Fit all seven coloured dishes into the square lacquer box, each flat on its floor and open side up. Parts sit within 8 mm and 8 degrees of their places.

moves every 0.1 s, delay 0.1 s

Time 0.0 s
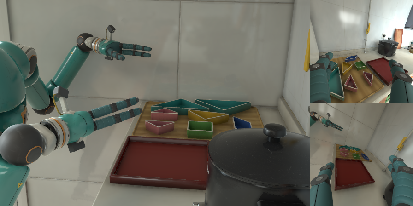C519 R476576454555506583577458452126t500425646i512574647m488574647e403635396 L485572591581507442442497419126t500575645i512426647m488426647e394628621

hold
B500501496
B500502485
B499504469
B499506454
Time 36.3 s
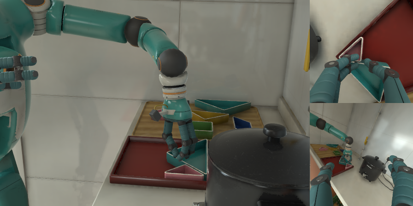C519 R441545420588506547545458421126t500425646i512574647m488574647e333590400 L518611486510599487436517575011t500515645i512486646m488486647e490546564

L514498549497483498500
L515501551497482497500
L515500550497482497500
L515500550496482497500
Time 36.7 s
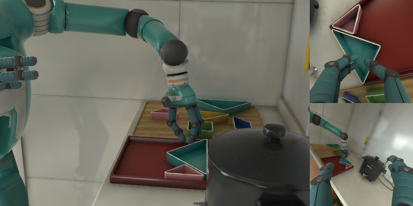C519 R441545420588506547545458421126t500425646i512574647m488574647e333590400 L525611507518597486420523555011t500515645i512486646m488486647e487542583

L515501550496482497500
L514501551497482497500
L514500550497483497500
L515500550497483497500
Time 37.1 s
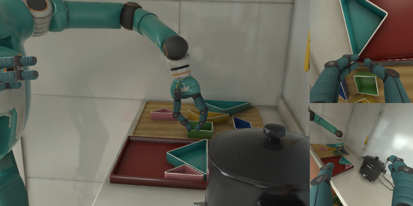C519 R441545420588506547545458421126t500425646i512574647m488574647e333590400 L532611528526596487409529531011t500515645i512486646m488486647e481538599

L515500550497482497500
L515501550497482497500
L515501550497483497500
L515500550497483496500
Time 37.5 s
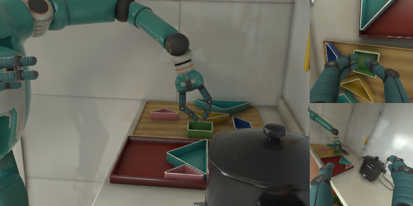C519 R441545420588506547545458421126t500425646i512574647m488574647e333590400 L540611550533594490406534505011t500515645i512486646m488486647e474532609

L515500550496482496500
L515500550496482497500
L515500550497482497500
L515500549497482497500
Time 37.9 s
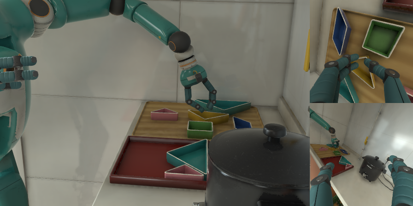C519 R441545420588506547545458421126t500425646i512574647m488574647e333590400 L547611571540592495410538478011t500515645i512486646m488486647e468528615

L515501549497482497500
L516503550497482496500
L514506546497484497500
L512509538498487497500
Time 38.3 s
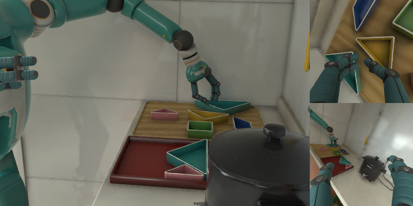C519 R441545420588507547545458421126t500425646i512574647m488574647e333590400 L554612592544590501421540454011t500515645i512486646m488486647e466527617

L508509527499490498500
L505506515499494499500
L502503507
hold
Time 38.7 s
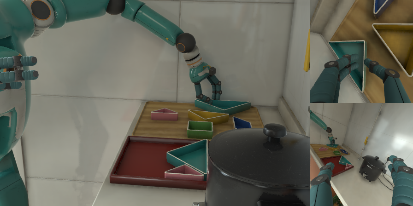C519 R441545420588507547545458421126t500425646i512574647m488574647e333590400 L557615600546589504426540446011t500515645i512486646m488486647e466529617

hold
hold
L500506499501500500500
L500512499
L500515500501499500500e505506496
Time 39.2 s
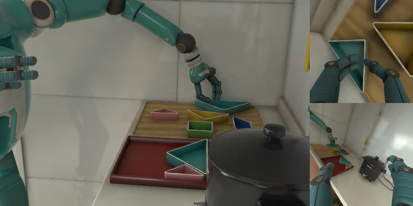C519 R441545420588507547545458421126t500425646i512574647m488574647e333590400 L557617600546589505426541446011t500515645i512486646m488486647e467531617

L501514501501499499500
L501514500501499499500
L500513500
L500508501
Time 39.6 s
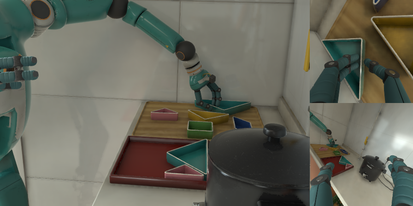C519 R441545420588507547545458421126t500425646i512574647m488574647e333590400 L557623600546588507427542446011t500515645i512486646m488486647e468533616

L500503500501500500500
hold
hold
Lt500496500i500504500m500504500
